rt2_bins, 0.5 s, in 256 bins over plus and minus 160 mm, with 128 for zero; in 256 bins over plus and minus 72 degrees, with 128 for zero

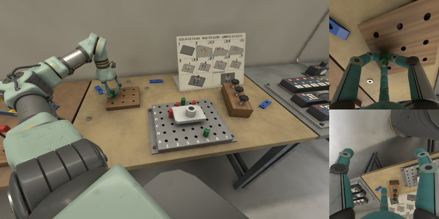R 417 -173 284, 0 0 -100, 0 100 0, 142, tips 0 -82 147, 71 41 147, -71 41 147. L 336 643 52, 0 0 -100, 88 -47 0, 18, tips 0 17 146, 16 -10 146, -14 -8 145. Base. Head 41 43. Camera 87 57 469, 55 48 -68, 66 -75 0

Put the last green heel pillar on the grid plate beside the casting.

0 128 128 128 128 128 128 0 128 128 128 128 128 128 128 128 128 128 127 149 128 128 128 251 128 125 127 124 130 126 132 130 126 128 128 128 128 128
